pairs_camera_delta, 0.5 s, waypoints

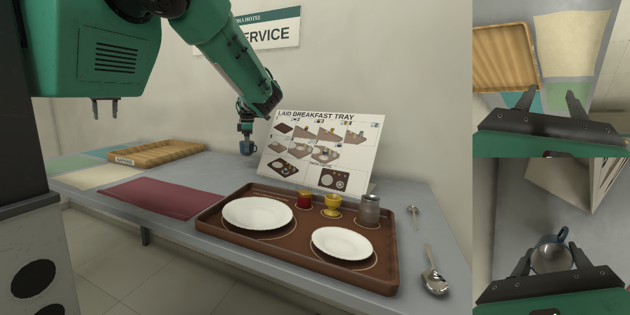R 50 -44 1138, 0 97 26, -5 26 -97, 71. L -552 -176 1038, -18 89 42, -71 17 -68, 62. Base. Camera 335, 0 -97 -25

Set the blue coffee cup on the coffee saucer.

R: position x=+15 y=+21 z=-198 rotation rx=-0.2 ry=+0.0 rz=+0.3 grip=-3 | L: position x=+0 y=+0 z=+0 rotation rx=+0.1 ry=+0.0 rz=+0.1 | base forward=+0 left=+0 turn_left=+0.0
